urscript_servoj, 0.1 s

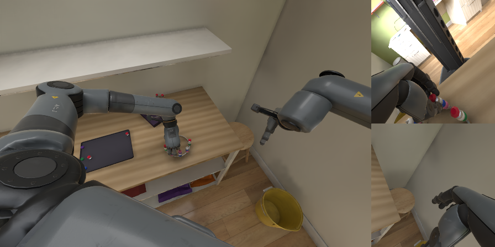R joints 70 71 -66 118 -125 81 -98, 520 -144 1073, 0 0 -100, 96 -28 0, 96, tips 17 -13 122, 29 106 123, 6 107 125, -18 107 121. L joints 54 64 -79 100 113 -73 -109, 418 221 858, 0 0 -100, 81 59 0, 10, tips 18 -33 124, 25 -62 125, 6 -57 124, -14 -43 56. Torso joints 752. Camera 121 27 1501, 58 23 -78, 36 -93 0
servoj([1.2199, 1.2308, -1.1433, 2.0671, -2.1864, 1.4147, -1.7022]) # right
rq_move(0) # right
set_thumb([0.017, -0.013, 0.122]) # right
set_index([0.029, 0.106, 0.123]) # right
set_middle([0.006, 0.107, 0.125]) # right
set_ring([-0.018, 0.107, 0.121]) # right
servoj([0.9381, 1.1144, -1.3848, 1.7378, 1.9721, -1.2671, -1.9000]) # left
rq_move(229) # left
set_thumb([0.018, -0.033, 0.124]) # left
set_index([0.025, -0.062, 0.125]) # left
set_middle([0.006, -0.057, 0.124]) # left
set_ring([-0.014, -0.043, 0.056]) # left
set_torso([0.752])

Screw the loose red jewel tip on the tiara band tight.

servoj([1.2214, 1.2321, -1.1420, 2.0693, -2.1846, 1.4167, -1.7018]) # right
servoj([0.8989, 1.2134, -1.3548, 1.8123, 2.0224, -1.1027, -1.6977]) # left
rq_move(204) # left
set_thumb([0.018, -0.028, 0.123]) # left
set_index([0.025, -0.067, 0.125]) # left
set_middle([0.006, -0.064, 0.124]) # left
set_ring([-0.014, -0.042, 0.060]) # left
set_torso([0.751])
